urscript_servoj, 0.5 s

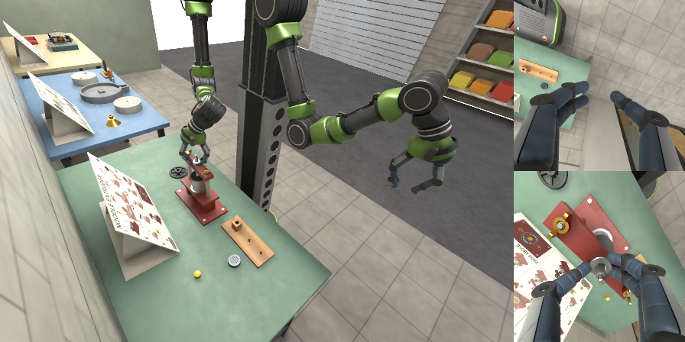R joints -62 7 100 -42 -107 -95, 336 112 248, 0 0 -100, -81 59 0, 22, tips 0 -20 144, 12 19 146, -12 19 146. L joints 88 25 113 -11 -99 -168, 84 743 461, 0 0 -100, -26 97 0, 30, tips 0 24 146, 12 -23 147, -12 -23 147. Torso joints 796. Base. Camera 693 789 856, -55 -52 -65, -74 67 9
servoj([-1.0845, 0.1172, 1.7422, -0.7332, -1.8742, -1.6509]) # right
rq_move(211) # right
set_thumb([0.000, -0.020, 0.144]) # right
set_index([0.012, 0.019, 0.146]) # right
set_middle([-0.012, 0.019, 0.146]) # right
servoj([1.5276, 0.4419, 1.9696, -0.1933, -1.7284, -2.9346]) # left
rq_move(194) # left
set_thumb([0.000, 0.024, 0.146]) # left
set_index([0.012, -0.023, 0.147]) # left
set_middle([-0.012, -0.023, 0.147]) # left
set_torso([0.796])
set_base([0.000, 0.000, 0.0000])

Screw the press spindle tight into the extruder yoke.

servoj([-1.0862, 0.1246, 1.7342, -0.7352, -1.8947, -1.6265]) # right
rq_move(241) # right
set_thumb([0.000, -0.015, 0.143]) # right
set_index([0.012, 0.015, 0.145]) # right
set_middle([-0.012, 0.015, 0.145]) # right
servoj([1.5283, 0.4421, 1.9686, -0.1928, -1.7277, -2.9347]) # left
rq_move(159) # left
set_thumb([0.000, 0.036, 0.146]) # left
set_index([0.012, -0.036, 0.147]) # left
set_middle([-0.012, -0.036, 0.147]) # left
set_base([0.000, 0.000, -0.0001])
